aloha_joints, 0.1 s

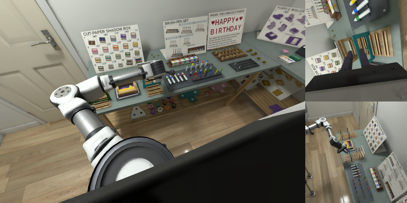R joints -35 86 92 121 -45 -75 8, 756 -229 139, 64 -22 -74, -74 9 -66, 22. Torso joints 660. Base. Camera 237 -24 635, 54 -19 -82, -33 -94 0
[-0.610, 1.495, 1.613, 2.110, -0.788, -1.306, 0.145, 0.20, 0.660, 0.000, 0.000, 0.000]

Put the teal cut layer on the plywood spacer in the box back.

[-0.606, 1.422, 1.778, 2.209, -0.280, -1.378, -0.054, 0.20, 0.660, 0.000, 0.000, 0.000]
